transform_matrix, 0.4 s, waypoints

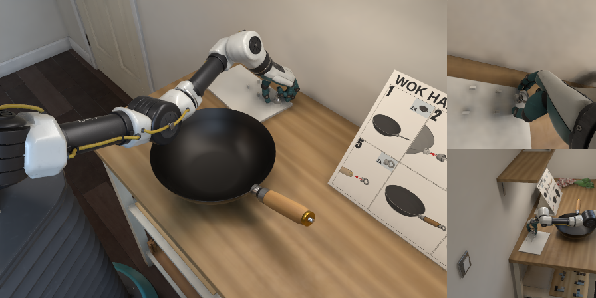R 645 -496 25, -1 -1 -100, 50 -86 0, 42, tips 15 18 124, 24 75 125, 6 75 126, -10 40 66, -21 39 60. Base. Camera -206 -638 732, 63 24 -74, 32 -95 -3
matrix: 0.864 0.503 -0.010 0.645 0.503 -0.865 -0.007 -0.496 -0.012 0.000 -1.000 0.025; gripper: 0.042; thumb: 0.015 0.018 0.124; index: 0.024 0.075 0.125; middle: 0.006 0.075 0.126; ring: -0.010 0.040 0.066; little: -0.021 0.039 0.060
base: 0.000 0.000 0.000

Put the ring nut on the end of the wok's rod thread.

matrix: 0.864 0.503 -0.010 0.645 0.503 -0.864 -0.007 -0.496 -0.012 0.001 -1.000 0.025; gripper: 0.011; thumb: 0.015 0.035 0.125; index: 0.024 0.057 0.126; middle: 0.006 0.057 0.126; ring: -0.010 0.040 0.067
